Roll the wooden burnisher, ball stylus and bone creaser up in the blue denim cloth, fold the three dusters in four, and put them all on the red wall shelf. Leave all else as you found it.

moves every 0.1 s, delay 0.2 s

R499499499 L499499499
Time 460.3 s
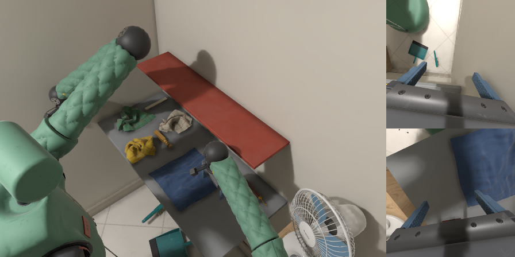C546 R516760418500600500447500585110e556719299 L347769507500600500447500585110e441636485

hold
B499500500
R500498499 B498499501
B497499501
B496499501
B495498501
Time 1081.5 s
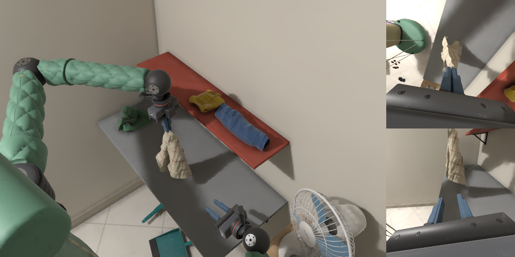C546 R513750393437524574574490567032e547763229 L472707449509599493566499575002e344664478

R501498500500503506500 L504481491499507500500e513493503
R500498500500501503500 L502489494500504500500
L501494496
R500497499
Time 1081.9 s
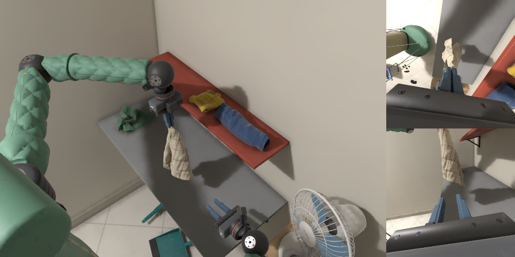C546 R513750394438518577578499563028e545766228 L474698445508599490577500564002e349661480

hold
hold
hold
hold
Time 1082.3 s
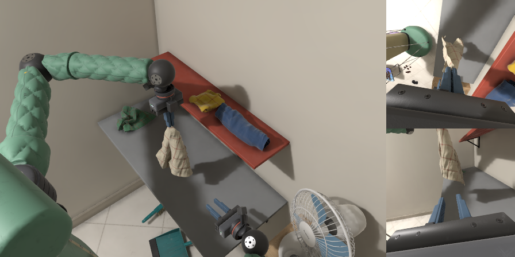C546 R513749394438518577578500563028e545767229 L475696444508599490578500563002e350660480

hold
hold
hold
hold
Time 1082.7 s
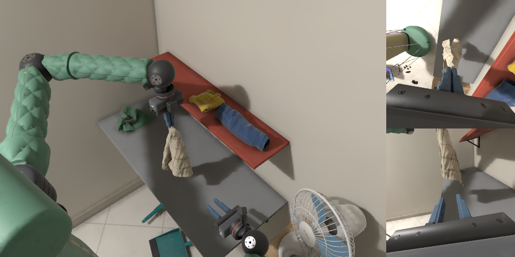C546 R513749394438518577578500563028e545767228 L475697444508599490578500563002e350660480

hold
hold
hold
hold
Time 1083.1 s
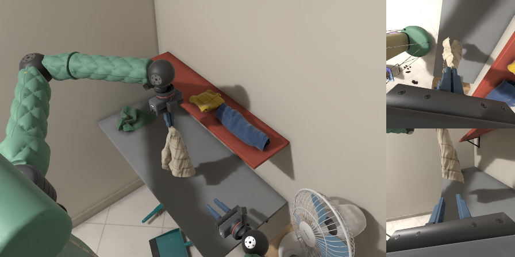C546 R513750394438518577578500563028e545767229 L475697444508599490578500563002e350660480

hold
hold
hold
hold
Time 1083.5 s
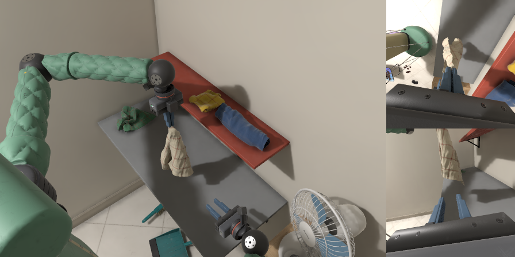C546 R513750394438518577578500563028e545767229 L475697444508599490578500563002e350660480

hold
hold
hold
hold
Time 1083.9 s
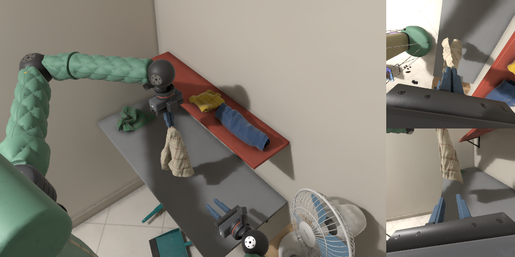C546 R513750394438518577578500563028e545767229 L475697444508599490578500563002e350660480

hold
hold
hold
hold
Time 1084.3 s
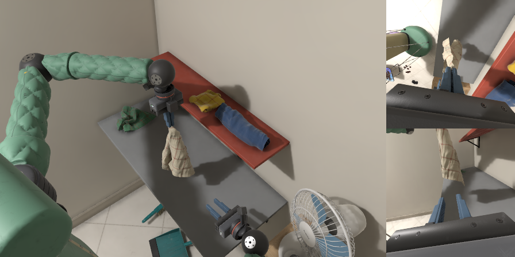C546 R513750394438518577578500563028e545767229 L475697444508599490578500563002e350660480

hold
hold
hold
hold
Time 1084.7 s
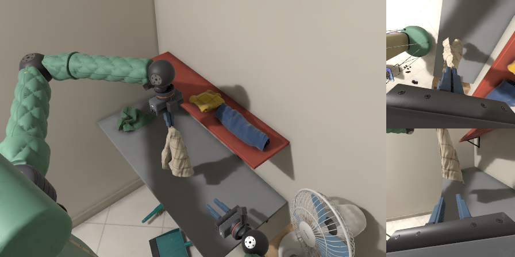C546 R513750394438518577578500563028e545767229 L475697444508599490578500563002e350660480

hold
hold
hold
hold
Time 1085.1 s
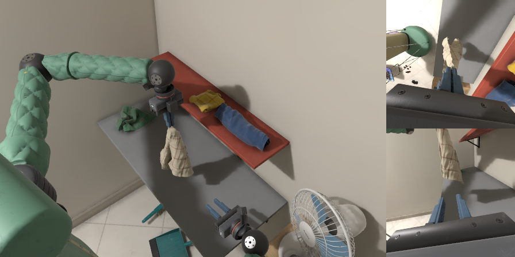C546 R513750394438518577578500563028e545767229 L475697444508599490578500563002e350660480

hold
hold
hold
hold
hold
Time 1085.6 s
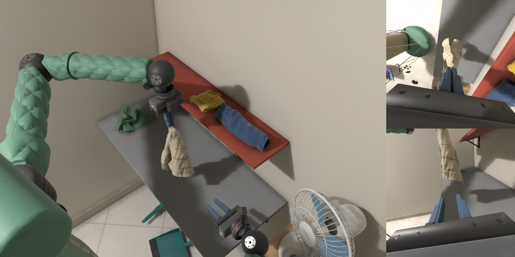C546 R513750394438518577578500563028e545767229 L475697444508599490578500563002e350660480

L499498499500499500500
R499499499 L499498499500497500500
R499499499501500501500 L500498498500493501500
R499499499 L500498498500490501500
R499500500 L500499498500487501500
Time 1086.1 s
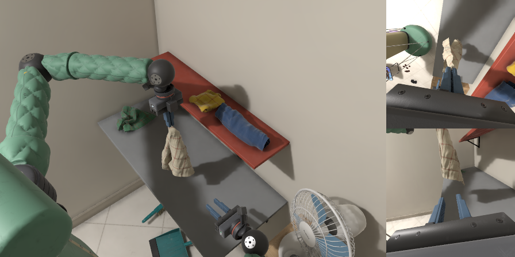C546 R513750394438517577578500563028e545767229 L475696445508599490575500566002e349660480

R498500500501500501500 L499499499500485501500
R498500500 L499499499500484501500
R498500500501500501500 L500498498500484501500
R498499500 L500498498500485502500
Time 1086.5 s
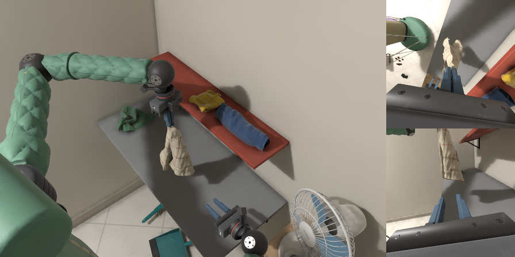C546 R513750395438515577578500563028e544768229 L475697445508599491561502579002e350660480

R498500500501500501500 L500498498500485502500
L500499499500484501500
R498499500502500501500 L499499498500484501500
R498498500 L499498498500484502500
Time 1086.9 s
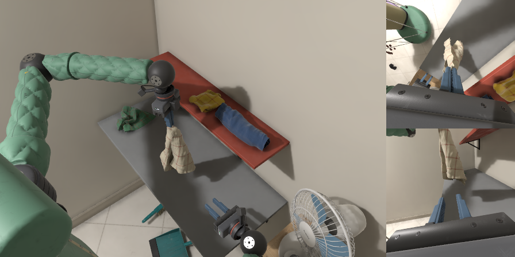C546 R512751395438514577578501563028e542769229 L475697445508599493542503591002e350660480

R498500500 L499498498500485502500e506496501
R499500500501501500500 L500499499500484501500
R498500500501501501500 L500498499501484501500
R498498500501500501500 L499498498500484501500
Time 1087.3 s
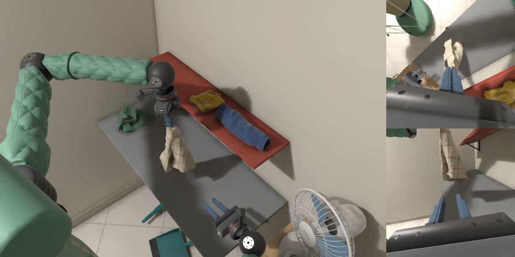C546 R511751396438512577578500563028e541770230 L475697445507600495521504598002e351660480

R498499500 L499499498500485501500
R499500500501500501500 L499499499500485502500
R499500500502500501500 L500498499500484502500
R498500499 L500498498500484501500
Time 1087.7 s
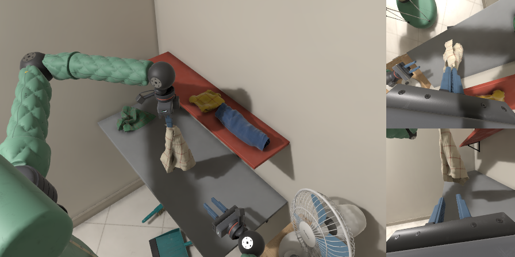C546 R511751396438511577578500563028e540772230 L475697445507600496498504600002e351659480

R498500500 L499499498501485501500
R498500500501500501500 L499499498501485501500
L499498499500484502500
R498499500501500501500 L499498499500484502500
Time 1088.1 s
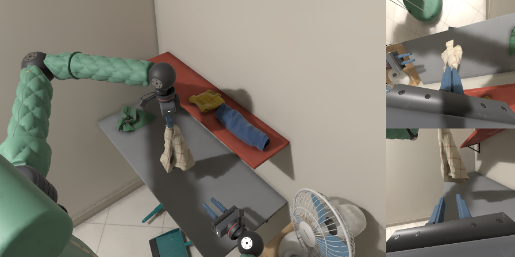C546 R510752397438509578578500563028e539773231 L474697445505600498475503597002e352659480

R498499500 L499498498500484501500
R498500500501500501500 L500499498500484501500e506496501
R499500500 L499498498500484501500
R498500500502500501500 L499498498500485501500
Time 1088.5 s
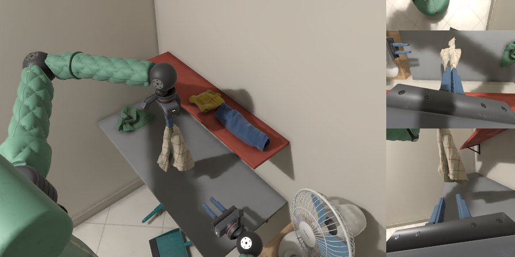C546 R510752397437507578578500563028e537774231 L474697445504600499453503588002e353659480

R498500500 L499499498500485501500
R498500500 L500499498500484502500
R499499500501500500500 L500498498500485502500
R499500499501500501500 L500498498500486501500
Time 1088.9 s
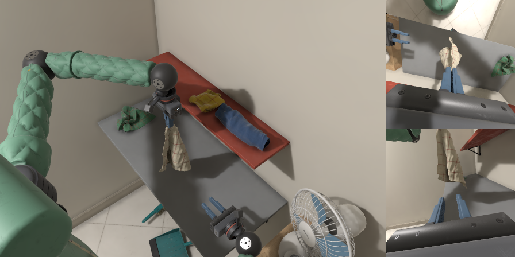C546 R509752398437505578578500563028e535775232 L474697445502600499435502576002e354658481

R498499499 L499498498500487501500
L499499498500491501500
R499498500501500500500 L499499498501495500500
hold
